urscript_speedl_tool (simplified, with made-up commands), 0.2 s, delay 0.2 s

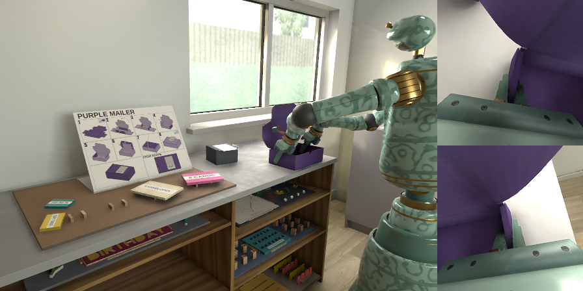R 461 404 1569, -33 87 37, 75 0 66, 10. L 292 412 1406, -31 88 36, 75 -1 66, 9. Base. Camera 440, 0 23 97, 100 -1 0

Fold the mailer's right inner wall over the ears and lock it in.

right: speedl(in_tool([0.001, 0.004, -0.001, 0.02, 0.00, -0.04]), a=5)
right: rq_move(197)
left: speedl(in_tool([-0.002, 0.001, 0.006, 0.00, 0.00, 0.00]), a=5)
left: rq_move(254)
set_base([0.000, 0.000, 0.00])
